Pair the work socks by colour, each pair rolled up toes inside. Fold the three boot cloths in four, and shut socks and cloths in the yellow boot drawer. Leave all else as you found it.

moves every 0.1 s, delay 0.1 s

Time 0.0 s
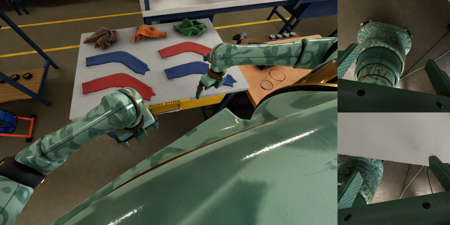C564 R549632345500600501583499555110e611553316 L477617284500600499583500555110e416581251 E467564

hold
B501501498
B505502491
B509504483
B513507475
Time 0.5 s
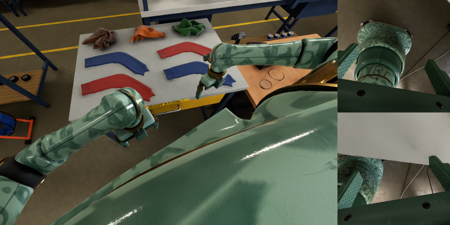C564 R549632345500600501583499555110e611553316 L477617284500600499583500555110e415581251 E467564

B518509467
B522510460
B525511454
R500500500 B527512448
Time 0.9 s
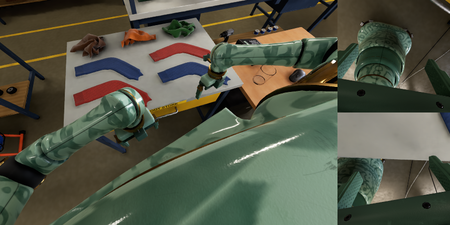C564 R549632345500600501583499555110e611553316 L477617284500600499583500555110e415581251 E467564

B529513445
B530514444
B531514442
B531513443
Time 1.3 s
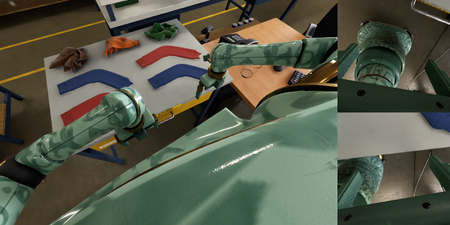C564 R549632345500600501583500555110e611553317 L477617284501600499583500555110e417581248 E467564

B530513445
B528513449
L500499499 B525512453
B522510459
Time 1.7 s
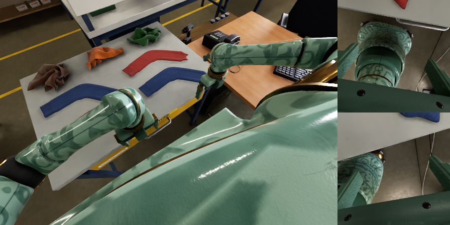C564 R549632345500600501583499555110e611553316 L477617284501600499583500555110e416581251 E467564

B519508466
B515507472
B510505481
B505503490
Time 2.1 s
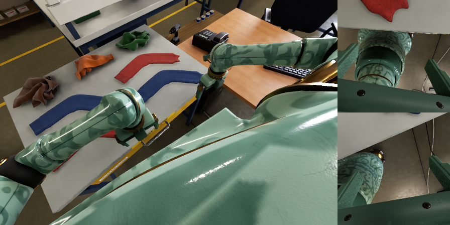C564 R549632345500600500583500555110e611553315 L477617284501600499583500555110e416581250 E467564

hold
hold
hold
hold
E508498
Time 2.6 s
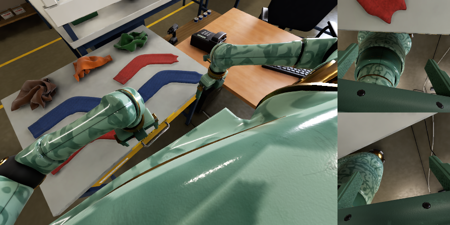C564 R549632345500600501583500555110e611553316 L477617284501600499583500555110e416581251 E467564

E532494
E565488
E595483
E610480
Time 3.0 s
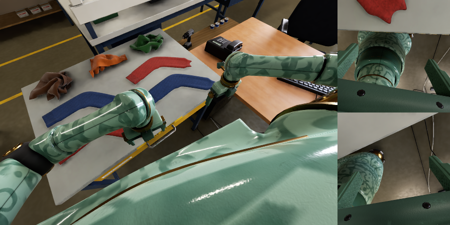C562 R566633335500600501591500541110e623553296 L485618287500600499591500541110e419582264 E476562

E605481
E580485
hold
hold
